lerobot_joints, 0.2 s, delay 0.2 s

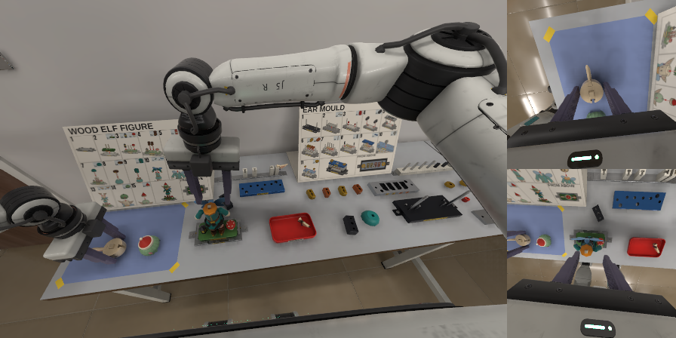R joints 102 4 -95 90 -74 82 -92, 381 72 960, -6 6 -100, -6 -100 -6, 57. L joints 92 80 -121 114 -102 64 -52, 350 400 771, 0 0 -100, 100 3 0, 59. Torso joints 349. Base. Head -5 48. Camera 148 -7 1316, 67 -6 -74, -9 -100 0
{"right_j1.pos": 102.2, "right_j2.pos": 3.7, "right_j3.pos": -95.4, "right_j4.pos": 90.0, "right_j5.pos": -73.8, "right_j6.pos": 82.3, "right_j7.pos": -91.7, "right_grip.pos": 45, "left_j1.pos": 92.2, "left_j2.pos": 79.8, "left_j3.pos": -120.6, "left_j4.pos": 113.6, "left_j5.pos": -101.9, "left_j6.pos": 63.6, "left_j7.pos": -51.6, "left_grip.pos": 46, "t1.pos": 348.8, "forward.pos": 0.0, "left.pos": 0.0, "turn_left.pos": 0.0, "pan.pos": -5.0, "tilt.pos": 48.0}

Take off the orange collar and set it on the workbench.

{"right_j1.pos": 100.6, "right_j2.pos": -2.8, "right_j3.pos": -99.1, "right_j4.pos": 87.3, "right_j5.pos": -78.8, "right_j6.pos": 81.2, "right_j7.pos": -93.4, "right_grip.pos": 45, "left_j1.pos": 92.2, "left_j2.pos": 79.9, "left_j3.pos": -120.6, "left_j4.pos": 113.6, "left_j5.pos": -101.9, "left_j6.pos": 63.6, "left_j7.pos": -51.6, "left_grip.pos": 46, "t1.pos": 348.9, "forward.pos": 0.0, "left.pos": 0.0, "turn_left.pos": 0.0, "pan.pos": -5.0, "tilt.pos": 48.0}
